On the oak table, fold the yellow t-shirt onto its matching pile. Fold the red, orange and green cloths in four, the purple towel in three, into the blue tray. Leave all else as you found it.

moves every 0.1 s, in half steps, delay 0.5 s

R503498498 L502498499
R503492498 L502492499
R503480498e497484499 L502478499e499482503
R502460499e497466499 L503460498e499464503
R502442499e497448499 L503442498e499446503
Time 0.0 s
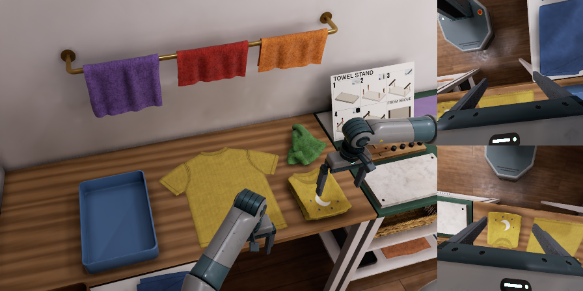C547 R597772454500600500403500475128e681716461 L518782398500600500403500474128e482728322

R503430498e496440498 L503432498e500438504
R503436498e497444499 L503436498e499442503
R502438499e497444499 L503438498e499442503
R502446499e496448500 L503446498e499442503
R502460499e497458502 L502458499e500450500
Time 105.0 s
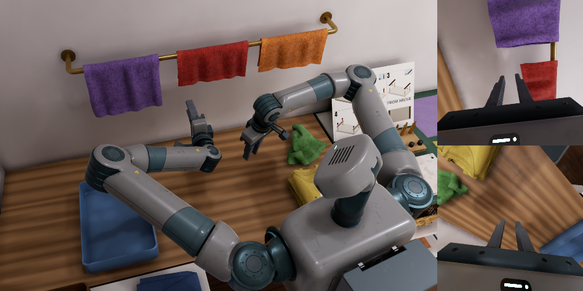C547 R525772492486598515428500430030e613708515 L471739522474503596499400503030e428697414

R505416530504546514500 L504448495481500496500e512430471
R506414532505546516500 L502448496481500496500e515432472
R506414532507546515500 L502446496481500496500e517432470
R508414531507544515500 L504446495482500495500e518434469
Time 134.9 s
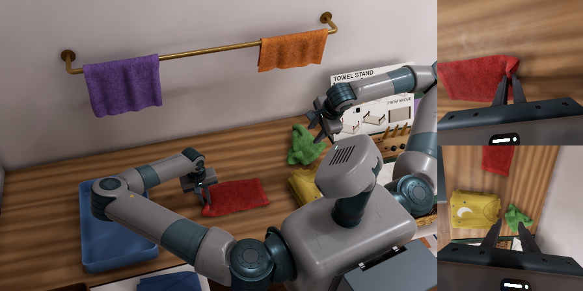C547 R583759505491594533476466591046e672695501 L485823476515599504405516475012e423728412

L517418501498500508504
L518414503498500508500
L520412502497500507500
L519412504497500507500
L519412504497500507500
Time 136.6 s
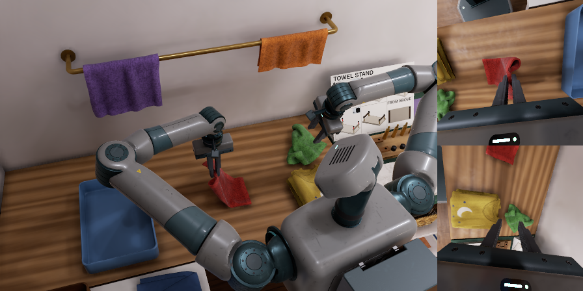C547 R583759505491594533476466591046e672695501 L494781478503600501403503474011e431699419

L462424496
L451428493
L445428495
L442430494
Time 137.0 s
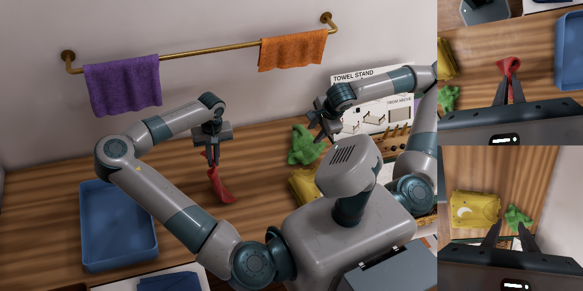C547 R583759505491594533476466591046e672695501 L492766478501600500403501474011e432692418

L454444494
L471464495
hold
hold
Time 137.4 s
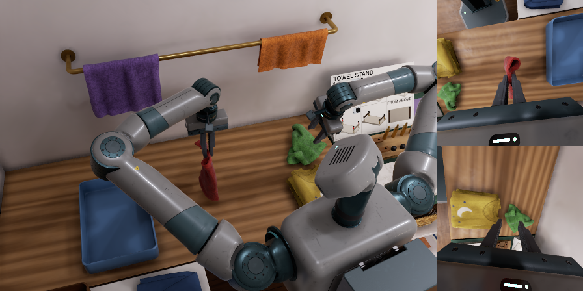C547 R583759505491594533476466591046e672695501 L487754478500600500403500474011e431686413

hold
hold
hold
hold
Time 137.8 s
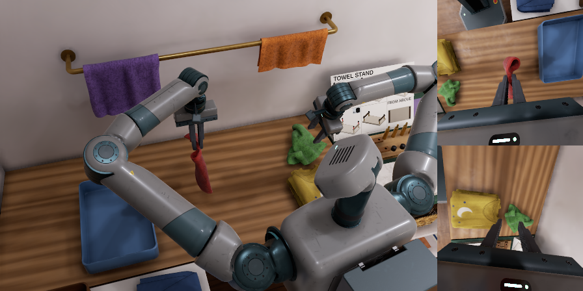C547 R583759505491594533476466591046e672695501 L479745477501600500403501474011e430684408

hold
hold
hold
hold
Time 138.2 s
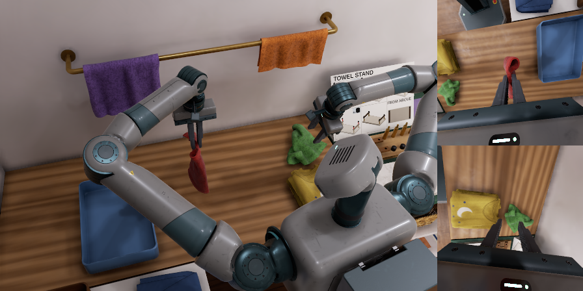C547 R583759505491594533476466591046e672695501 L479744477500600500403500474011e430683408

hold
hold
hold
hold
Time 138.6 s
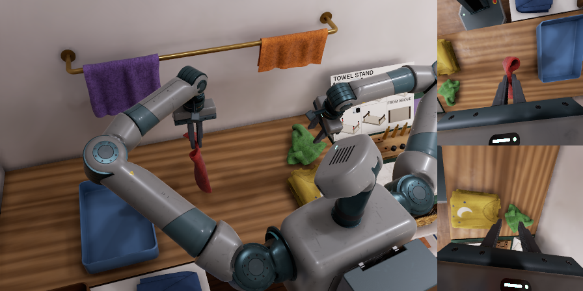C547 R583759505491594533476466591046e672695501 L479744477500600500403500474011e430683408

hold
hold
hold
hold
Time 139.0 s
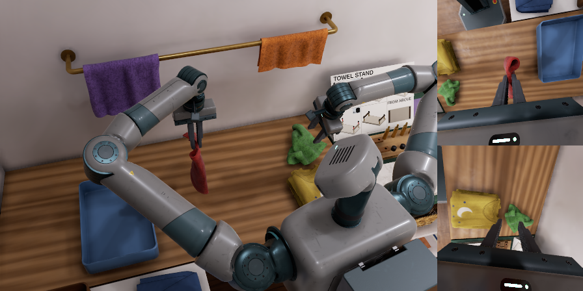C547 R583759505491594533476466591046e672695501 L479744477500600500403500474011e430683408

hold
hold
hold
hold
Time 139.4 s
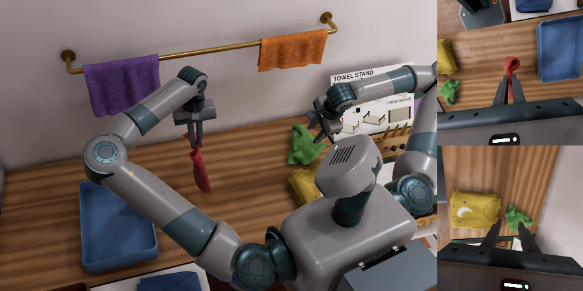C547 R583759505491594533476466591046e672695501 L479744477500600500403500474011e430683408

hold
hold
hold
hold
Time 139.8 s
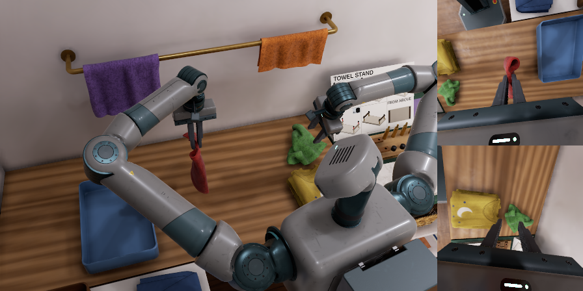C547 R583759505491594533476466591046e672695501 L479744477500600500403500474011e430683408

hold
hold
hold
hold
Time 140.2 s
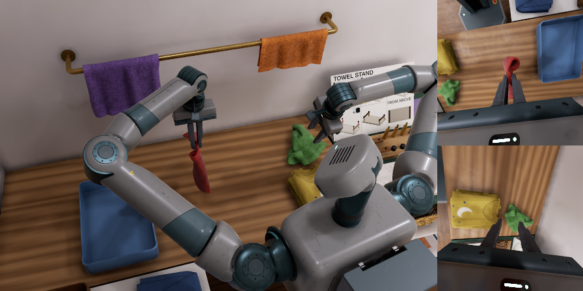C547 R583759505491594533476466591046e672695501 L479744477500600500403500474011e430683408

L477490498
L453484501
L433476502
L426476502e487502475
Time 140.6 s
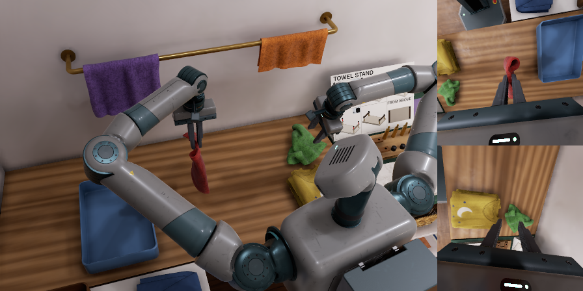C547 R583759505491594533476466591046e672695501 L479744477500600500403500474011e430683408

L423474501
L421474503
L421476503
L421478503
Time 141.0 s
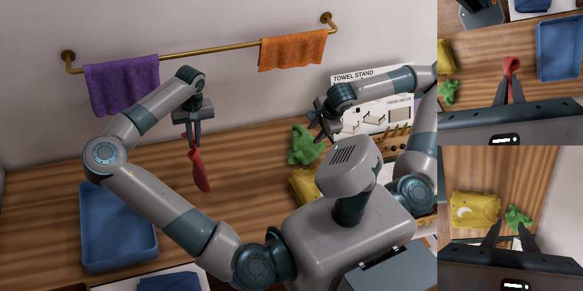C547 R583759505491594533476466591046e672695501 L476743478500600500403500474011e429684407

L420486501
L420492501
L420498501e491508489
L418500502
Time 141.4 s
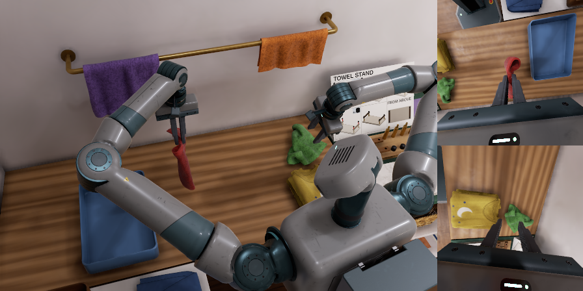C547 R583759505491594533476466591046e672695501 L466740478501600500403501474011e426684403

L417502500
L419502499
L420502501
L420504501
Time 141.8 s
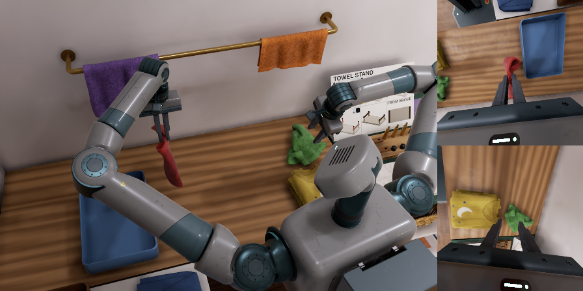C547 R583759505491594533476466591046e672695501 L451737479501600500403501474011e424686400

L426516499
L432530498
L440544495e491522496
L446548494
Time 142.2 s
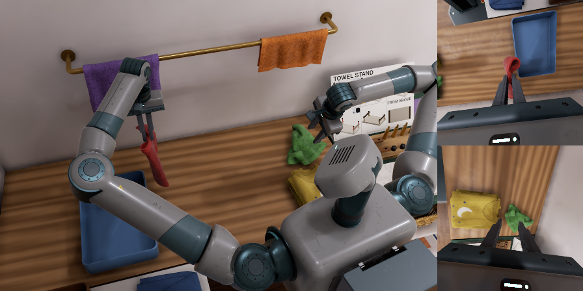C547 R583759505491594533476466591046e672695501 L440737480501600500403501474011e423687398

L464536495
L481522496
L493508497
hold
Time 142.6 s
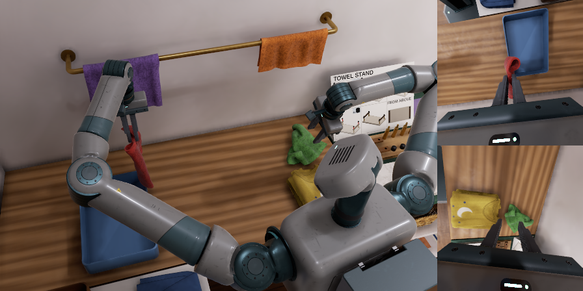C547 R583759505491594533476466591046e672695501 L427739480501600500403501474011e421690397

hold
hold
L501500497
L501514497
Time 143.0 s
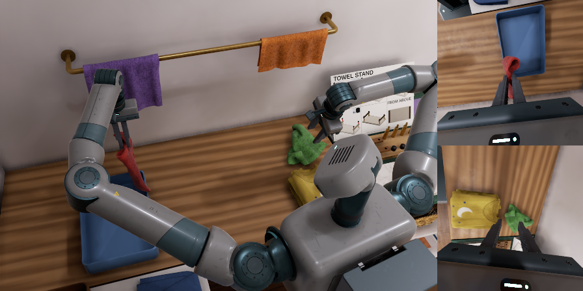C547 R583759505491594533476466591046e672695501 L419746480500600500403500474011e420693395

L499530498
L498542497
L496548498
L498550497
